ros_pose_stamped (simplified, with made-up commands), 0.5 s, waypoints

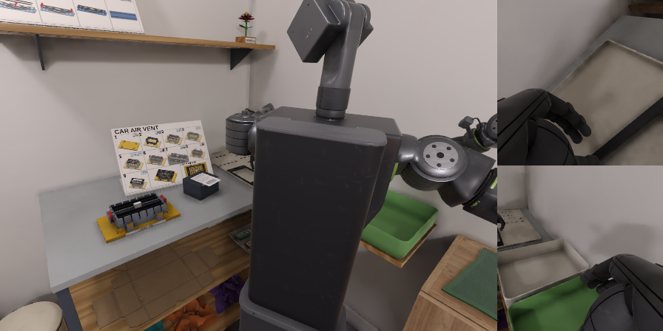R 325 -268 307, -11 51 -85, 98 18 -2, 81, tips 13 -10 103, 18 89 104, 3 90 105, -11 90 102, -24 88 86. L 630 384 44, 5 -2 -100, -89 44 -5, 20, tips 12 -23 104, 19 -55 105, 5 -56 105, -8 -34 55, -18 -33 50. Base. Camera -514 -53 578, 85 35 -40, 40 -92 4
right_pose: {position: {x: 0.3248, y: -0.2684, z: 0.3073}, orientation: {x: -0.618, y: -0.738, z: -0.167, w: 0.215}}
right_gripper: {position: 0.0806}
right_thumb: {thumb_x: 0.0126, thumb_y: -0.0103, thumb_z: 0.1033}
right_index: {index_x: 0.0177, index_y: 0.0890, index_z: 0.1043}
right_middle: {middle_x: 0.0033, middle_y: 0.0895, middle_z: 0.1053}
right_ring: {ring_x: -0.0105, ring_y: 0.0899, ring_z: 0.1022}
right_little: {little_x: -0.0236, little_y: 0.0879, little_z: 0.0857}
left_pose: {position: {x: 0.6299, y: 0.3844, z: 0.0436}, orientation: {x: -0.527, y: 0.849, z: -0.021, w: 0.014}}
left_gripper: {position: 0.0201}
left_thumb: {thumb_x: 0.0122, thumb_y: -0.0228, thumb_z: 0.1045}
left_index: {index_x: 0.0195, index_y: -0.0551, index_z: 0.1051}
left_middle: {middle_x: 0.0054, middle_y: -0.0559, middle_z: 0.1049}
left_ring: {ring_x: -0.0084, ring_y: -0.0340, ring_z: 0.0554}
left_little: {little_x: -0.0183, little_y: -0.0329, little_z: 0.0503}
base: {forward: 0.0000, left: 0.0000, turn_left: 0.000}

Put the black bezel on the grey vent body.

right_pose: {position: {x: 0.3247, y: -0.2684, z: 0.3073}, orientation: {x: -0.618, y: -0.737, z: -0.167, w: 0.215}}
right_thumb: {thumb_x: 0.0125, thumb_y: -0.0103, thumb_z: 0.1033}
right_index: {index_x: 0.0178, index_y: 0.0890, index_z: 0.1043}
right_ring: {ring_x: -0.0106, ring_y: 0.0899, ring_z: 0.1022}
left_pose: {position: {x: 0.6266, y: 0.3803, z: 0.0153}, orientation: {x: -0.527, y: 0.849, z: -0.020, w: 0.014}}
left_gripper: {position: 0.0199}
left_thumb: {thumb_x: 0.0122, thumb_y: -0.0226, thumb_z: 0.1045}
left_index: {index_x: 0.0194, index_y: -0.0553, index_z: 0.1052}
left_middle: {middle_x: 0.0054, middle_y: -0.0561, middle_z: 0.1050}
left_ring: {ring_x: -0.0085, ring_y: -0.0340, ring_z: 0.0555}
left_little: {little_x: -0.0181, little_y: -0.0329, little_z: 0.0503}
base: {forward: -0.0002, left: 0.0000, turn_left: 0.000}
